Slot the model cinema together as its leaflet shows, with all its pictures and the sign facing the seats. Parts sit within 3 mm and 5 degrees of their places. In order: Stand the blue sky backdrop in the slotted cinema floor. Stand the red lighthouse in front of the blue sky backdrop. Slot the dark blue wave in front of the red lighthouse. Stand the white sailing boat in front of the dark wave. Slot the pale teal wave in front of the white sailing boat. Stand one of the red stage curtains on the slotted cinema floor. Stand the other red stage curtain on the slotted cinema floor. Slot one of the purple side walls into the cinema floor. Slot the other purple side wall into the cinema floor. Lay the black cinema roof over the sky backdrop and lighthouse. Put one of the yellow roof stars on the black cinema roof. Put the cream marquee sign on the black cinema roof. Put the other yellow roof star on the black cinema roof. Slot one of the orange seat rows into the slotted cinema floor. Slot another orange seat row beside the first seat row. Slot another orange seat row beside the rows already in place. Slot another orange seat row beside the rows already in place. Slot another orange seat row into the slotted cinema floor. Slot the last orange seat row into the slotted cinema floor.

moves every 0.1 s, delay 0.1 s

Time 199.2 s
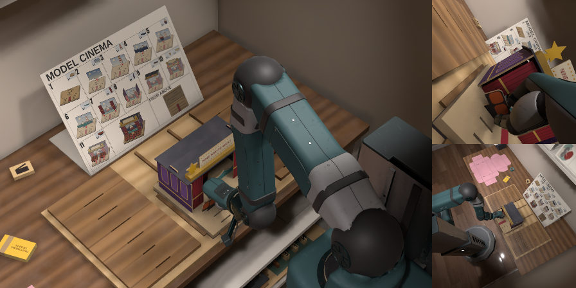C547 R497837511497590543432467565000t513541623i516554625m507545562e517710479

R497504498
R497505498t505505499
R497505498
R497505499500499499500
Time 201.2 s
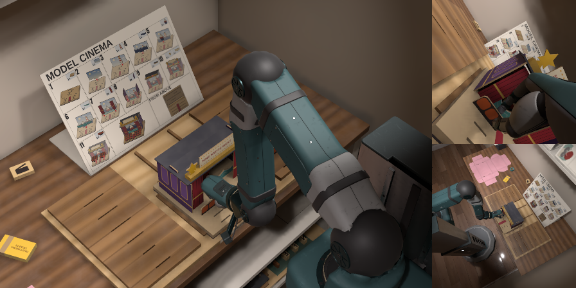C547 R496831510497590543431467564002t513535624i516559626m507545562e517705477

R513488498495501494500t501498500m500499508
R516496503491501491500t501498500m500500504
R517501506489501489500t501499500
R515503507489500490500m500500502
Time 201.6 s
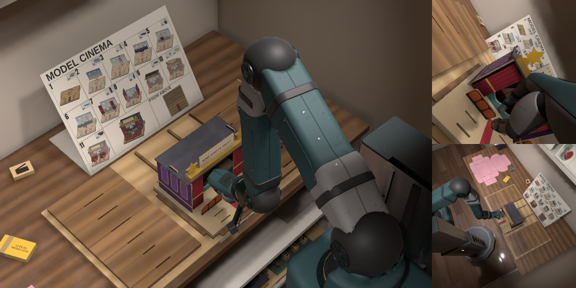C547 R502828510506594534430480568005t514532624i515562626m507544570e521696475

R511502506491500492500
R507501504495500495500m500500502
Rm499500502
Rm499500502
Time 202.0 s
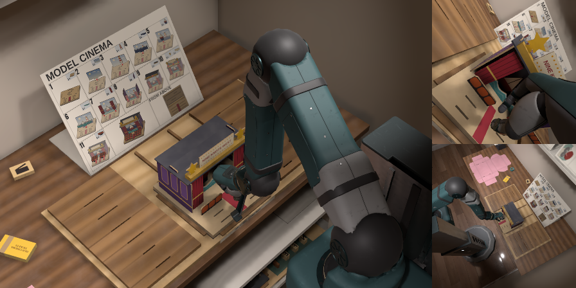C547 R507829511515596524428494569005t515532624i515562626m507543572e525691475

Rm500500502
Rm500500502
B494500500
B483500500
B470500500
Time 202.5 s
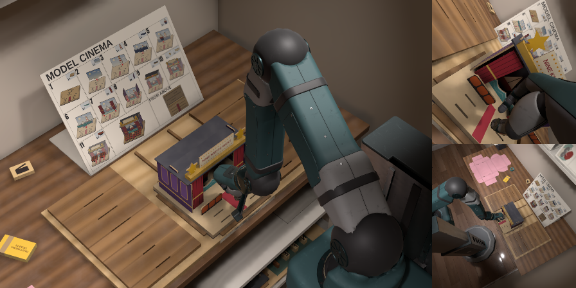C547 R508829512515596525428494569005t515532624i515562626m506543574e526691475

B458500500
B448500500
B441500500
B436500500
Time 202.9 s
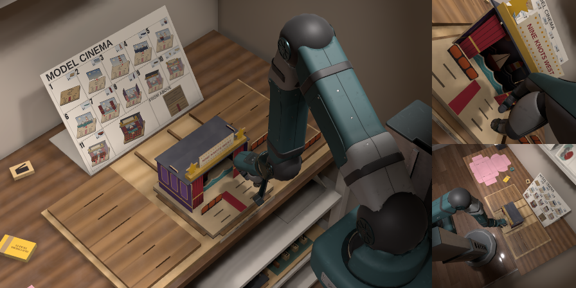C547 R521829524515596525428494569005t515532624i515562626m506543574e538691486

B432500500
B432500500
B434500500
B439500500
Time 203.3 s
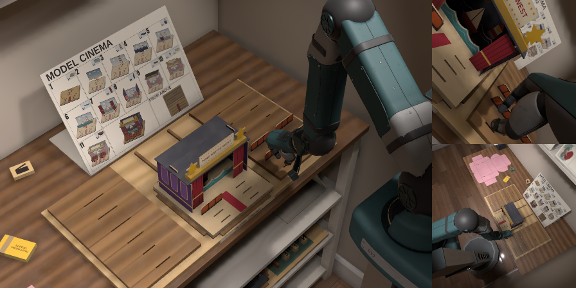C547 R542829543515596524428494569005t515532624i515562626m506543574e558691504

B445500500
B455500500
B466500500
B478500500
